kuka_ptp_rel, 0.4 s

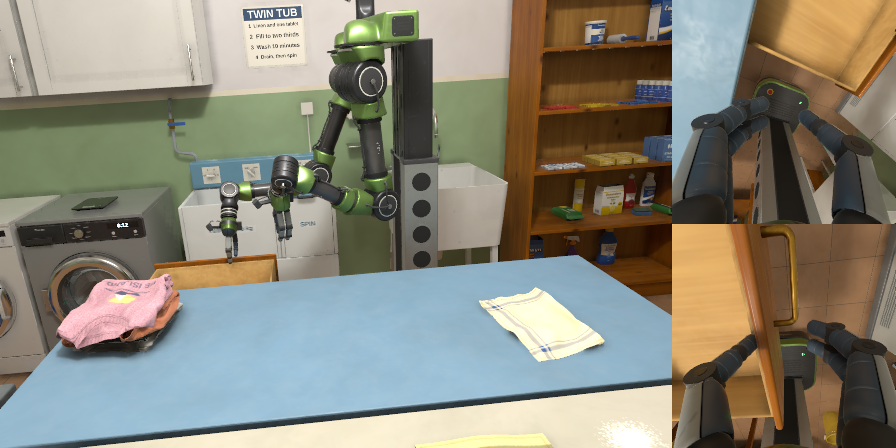R joints -13 17 74 39 -80 98, 566 -36 815, 5 1 -100, 2 -100 -1, 52, tips 0 -36 145, 12 33 146, -12 33 146. L joints 25 -14 135 55 -114 111, 351 232 982, 5 -15 -99, 32 -94 16, 33, tips 0 25 146, 12 -25 146, -12 -24 146. Torso joints 677. Base. Camera 242 1660 1458, -4 -95 -31, -100 6 -6

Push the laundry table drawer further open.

R: PTP_REL {A1 -1.41, A2 1.95, A3 3.02, A4 -0.77, A5 -3.80, A6 4.21}
R: GRIP(8.3)
R: SET_thumb({thumb_x 0.0, thumb_y 23.2, thumb_z -7.7})
R: SET_index({index_x 0.0, index_y -20.8, index_z -4.5})
R: SET_middle({middle_x 0.0, middle_y -20.4, middle_z -4.5})
L: PTP_REL {A1 -1.70, A2 0.36, A3 -0.13, A4 -0.73, A5 0.56, A6 -0.49}
L: GRIP(42.5)
L: SET_thumb({thumb_x 0.0, thumb_y 2.5, thumb_z -0.5})
L: SET_index({index_x 0.0, index_y -2.5, index_z 0.0})
L: SET_middle({middle_x 0.0, middle_y -2.5, middle_z 0.0})
